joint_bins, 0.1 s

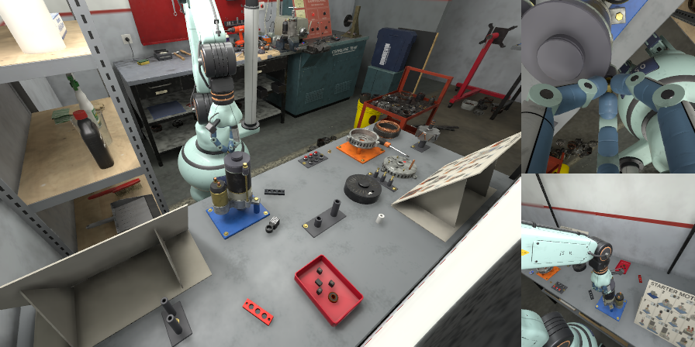R joints 14 -19 134 2 60 155, 242 -57 256, 0 0 -100, -98 -18 0, 5, tips 0 -10 146, 10 5 147, -10 6 146. Torso joints 308. Base. Camera 802 -302 658, -64 41 -65, 55 84 -1

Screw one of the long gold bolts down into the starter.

128 128 128 128 128 129 14 128 123 130 135 131 131 122 133 131 128 128 128 128
